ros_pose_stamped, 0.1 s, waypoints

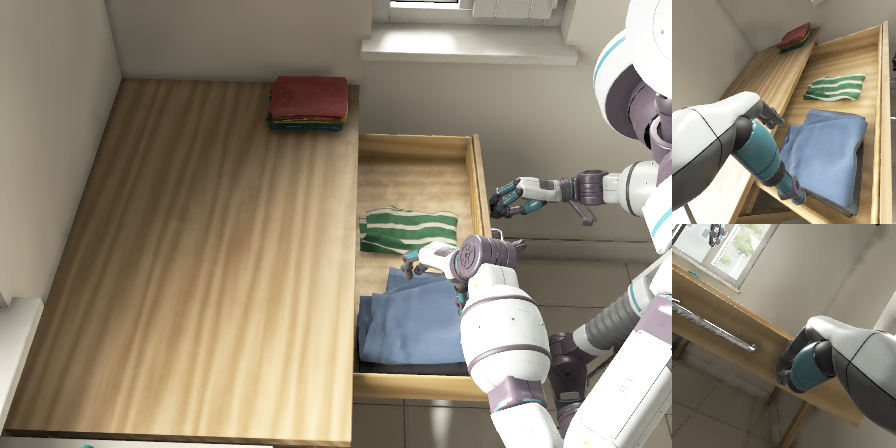R 230 -432 32, 71 0 -71, 71 -3 71, 0, tips 21 50 153, 30 65 154, 6 63 154. L 449 -4 249, 0 -1 -100, -65 76 0, 119, tips 21 13 152, 30 -125 155, 5 -130 155. Base. Camera 682 1061 1618, -1 -67 -74, -100 1 1
right_pose: {position: {x: 0.2296, y: -0.4319, z: 0.0322}, orientation: {x: 0.663, y: 0.643, z: 0.273, w: 0.267}}
right_gripper: {position: 0.0000}
right_thumb: {thumb_x: 0.0208, thumb_y: 0.0499, thumb_z: 0.1527}
right_index: {index_x: 0.0305, index_y: 0.0646, index_z: 0.1545}
right_middle: {middle_x: 0.0063, middle_y: 0.0630, middle_z: 0.1541}
left_pose: {position: {x: 0.4487, y: -0.0044, z: 0.2494}, orientation: {x: 0.344, y: -0.939, z: 0.002, w: 0.003}}
left_gripper: {position: 0.1190}
left_thumb: {thumb_x: 0.0211, thumb_y: 0.0134, thumb_z: 0.1517}
left_index: {index_x: 0.0301, index_y: -0.1250, index_z: 0.1550}
left_middle: {middle_x: 0.0054, middle_y: -0.1299, middle_z: 0.1547}
base: {forward: 0.0000, left: 0.0000, turn_left: 0.000}

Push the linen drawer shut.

right_pose: {position: {x: 0.2359, y: -0.4321, z: 0.0318}, orientation: {x: 0.664, y: 0.644, z: 0.272, w: 0.267}}
right_thumb: {thumb_x: 0.0220, thumb_y: 0.0520, thumb_z: 0.1526}
right_index: {index_x: 0.0295, index_y: 0.0621, index_z: 0.1537}
right_middle: {middle_x: 0.0061, middle_y: 0.0624, middle_z: 0.1533}
left_pose: {position: {x: 0.4491, y: -0.0046, z: 0.2494}, orientation: {x: 0.340, y: -0.941, z: 0.002, w: 0.003}}
left_thumb: {thumb_x: 0.0211, thumb_y: 0.0137, thumb_z: 0.1523}
left_index: {index_x: 0.0302, index_y: -0.1293, index_z: 0.1539}
left_middle: {middle_x: 0.0055, middle_y: -0.1300, middle_z: 0.1547}
base: {forward: 0.0000, left: 0.0003, turn_left: 0.000}
